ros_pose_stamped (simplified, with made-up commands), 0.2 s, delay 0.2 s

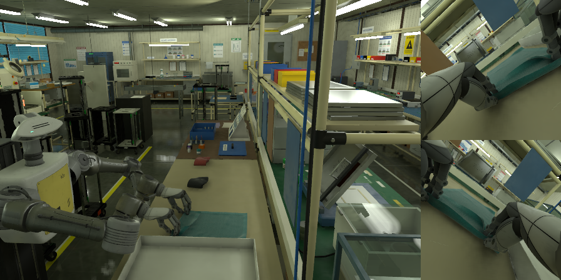R 570 80 823, 47 -1 -88, 88 -4 47, 5, tips 16 35 134, 26 54 136, 7 59 138, -11 56 132. L 591 254 822, 47 -2 -88, -88 5 -47, 2, tips 17 -39 135, 26 -57 137, 7 -57 137, -11 -55 132. Base. Camera 817 -1100 1560, -7 96 -27, 100 7 -1
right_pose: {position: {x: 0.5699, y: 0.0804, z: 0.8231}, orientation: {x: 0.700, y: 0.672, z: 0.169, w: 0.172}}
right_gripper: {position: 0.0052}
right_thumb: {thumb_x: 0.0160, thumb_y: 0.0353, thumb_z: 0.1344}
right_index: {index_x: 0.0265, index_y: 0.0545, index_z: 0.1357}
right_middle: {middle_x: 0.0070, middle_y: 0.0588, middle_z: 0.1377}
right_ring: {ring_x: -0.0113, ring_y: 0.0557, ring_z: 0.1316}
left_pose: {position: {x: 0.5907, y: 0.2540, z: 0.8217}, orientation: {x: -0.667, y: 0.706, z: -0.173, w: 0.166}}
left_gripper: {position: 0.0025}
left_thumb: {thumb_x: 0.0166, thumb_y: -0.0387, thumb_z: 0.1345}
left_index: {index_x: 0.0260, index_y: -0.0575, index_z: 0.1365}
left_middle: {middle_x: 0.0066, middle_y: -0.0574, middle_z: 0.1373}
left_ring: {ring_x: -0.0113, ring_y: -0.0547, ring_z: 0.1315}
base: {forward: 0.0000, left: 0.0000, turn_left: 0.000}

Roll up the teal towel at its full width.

right_pose: {position: {x: 0.5784, y: 0.0796, z: 0.8306}, orientation: {x: 0.711, y: 0.684, z: 0.111, w: 0.119}}
right_gripper: {position: 0.0000}
right_thumb: {thumb_x: 0.0201, thumb_y: 0.0715, thumb_z: 0.1183}
right_index: {index_x: 0.0202, index_y: 0.0352, index_z: 0.1266}
right_middle: {middle_x: 0.0058, middle_y: 0.0466, middle_z: 0.1295}
right_ring: {ring_x: -0.0113, ring_y: 0.0512, ring_z: 0.1314}
left_pose: {position: {x: 0.5992, y: 0.2546, z: 0.8290}, orientation: {x: -0.680, y: 0.715, z: -0.117, w: 0.113}}
left_gripper: {position: 0.0000}
left_thumb: {thumb_x: 0.0205, thumb_y: -0.0734, thumb_z: 0.1184}
left_index: {index_x: 0.0206, index_y: -0.0352, index_z: 0.1262}
left_middle: {middle_x: 0.0057, middle_y: -0.0454, middle_z: 0.1303}
left_ring: {ring_x: -0.0113, ring_y: -0.0512, ring_z: 0.1314}
base: {forward: 0.0001, left: -0.0001, turn_left: 0.000}
